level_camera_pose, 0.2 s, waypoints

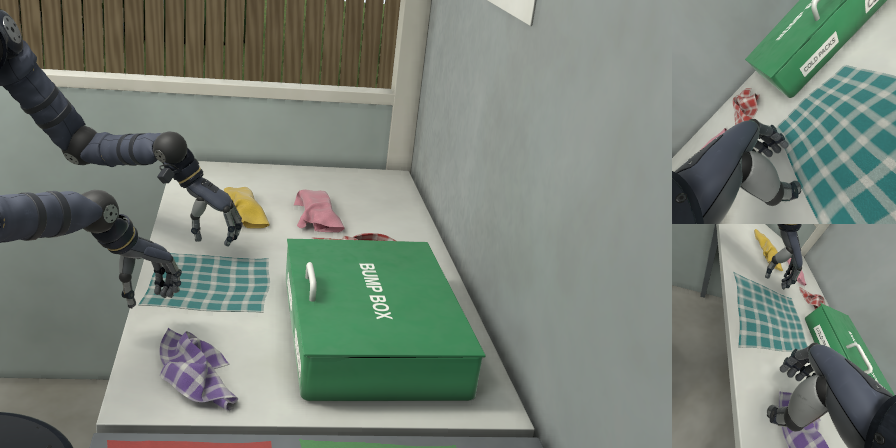R -296 752 1361, 6 100 -6, 61 1 79, 52, tips 15 13 124, 21 80 126, 4 80 125, -13 81 121, -27 83 109. L -215 777 1692, -1 100 0, -100 -1 9, 52, tips 15 -13 125, 21 -80 125, 4 -80 125, -13 -81 122, -28 -83 110. Base. Camera 832, 3 39 92, 100 -8 0
R426688590506600494561501579052t500500500i500500500m500500500r500500500l500500500 L446694673499600500400499509052t500500500i500500500m500500500r500500500l500500500 B500500500

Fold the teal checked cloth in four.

R434688600512599492564498577052
